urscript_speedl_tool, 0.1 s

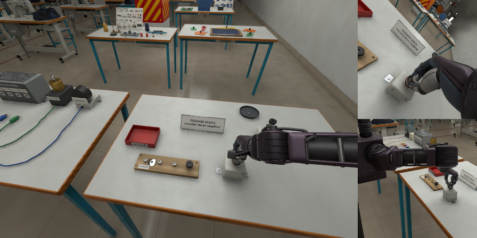R 194 444 308, 0 100 0, 8 0 100, 13, tips 13 26 104, 20 51 105, 5 51 105, -8 34 50, -18 33 45. Base. Camera 545, 0 67 74, 100 0 0

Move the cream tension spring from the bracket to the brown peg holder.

speedl(in_tool([0.000, -0.001, -0.119, 0.00, 0.00, 0.00]), a=5)
rq_move(255)
set_thumb([0.000, 0.000, 0.000])
set_index([0.000, 0.000, 0.000])
set_middle([0.000, -0.006, -0.010])
set_ring([0.000, 0.000, 0.000])
set_little([-0.002, 0.009, -0.009])
set_base([0.000, 0.000, 0.00])
